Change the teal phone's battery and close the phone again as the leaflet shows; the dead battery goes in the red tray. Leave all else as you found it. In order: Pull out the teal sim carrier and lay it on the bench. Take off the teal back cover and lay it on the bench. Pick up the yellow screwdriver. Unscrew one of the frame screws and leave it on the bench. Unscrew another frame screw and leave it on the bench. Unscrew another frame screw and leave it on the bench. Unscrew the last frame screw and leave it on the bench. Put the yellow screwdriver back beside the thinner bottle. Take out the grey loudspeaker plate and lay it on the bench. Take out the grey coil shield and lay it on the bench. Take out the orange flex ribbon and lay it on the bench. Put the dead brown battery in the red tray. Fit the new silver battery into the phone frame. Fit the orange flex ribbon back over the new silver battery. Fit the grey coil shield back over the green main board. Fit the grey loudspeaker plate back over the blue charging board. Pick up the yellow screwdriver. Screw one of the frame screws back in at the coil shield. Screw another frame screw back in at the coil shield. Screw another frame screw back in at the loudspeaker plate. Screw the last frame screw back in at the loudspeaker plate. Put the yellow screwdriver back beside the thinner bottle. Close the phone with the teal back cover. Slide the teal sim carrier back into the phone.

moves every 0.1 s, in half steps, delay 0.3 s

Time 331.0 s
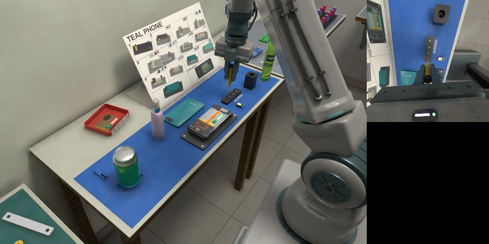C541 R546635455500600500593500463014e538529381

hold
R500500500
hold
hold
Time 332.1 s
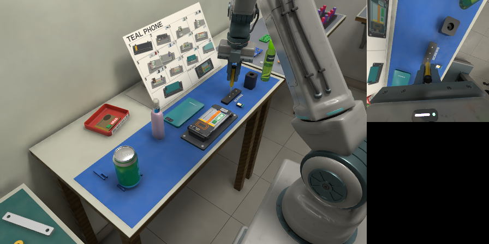C541 R547637457500600500597500476014e539530383

R500506500
R500504500
hold
hold
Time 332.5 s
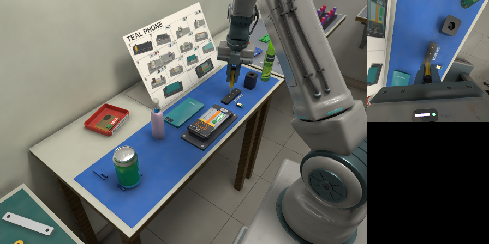C541 R547638457500600500597500476014e539530384

R500500500
R500494500
R500488500
R500486500
R500488500
R500492500
hold
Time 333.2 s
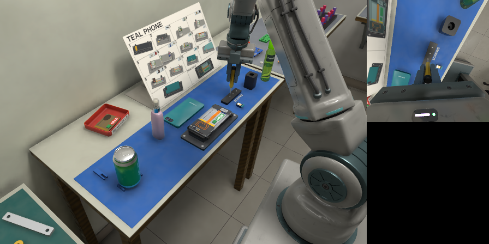C541 R547637457500600500597500476014e539530383

hold
hold
R499496496500490500500
R497492490500478500500
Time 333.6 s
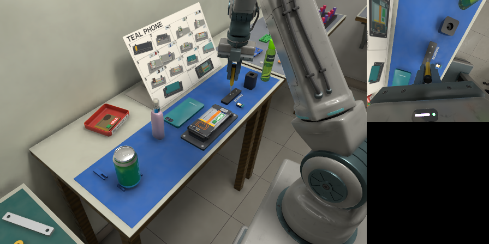C541 R547636457500600500597500476014e540529383

R493484480500460500500
R488478471500442500500
R486472462500424500500
R485468458500416500500
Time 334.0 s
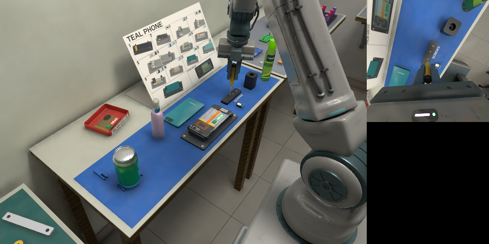C541 R546634455500600500600500491014e541527381

R484470456500412500500
R484474456500410500500
R484480456498408501500
R484484456498408501500
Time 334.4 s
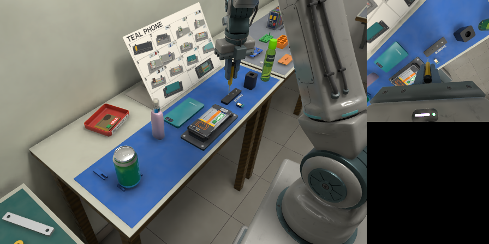C541 R543628446500600500589500546014e548520373

R482490455500408500500
R482492455501408502500
R482496455500408500500
R484498456498408501500
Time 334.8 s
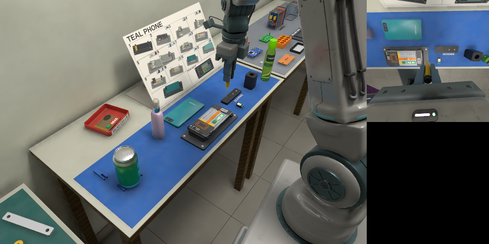C541 R539625436500600500535500594014e554516367

R484502456498406501500
R484502456501406502500
R482504455501408502500
R482506455500408500500
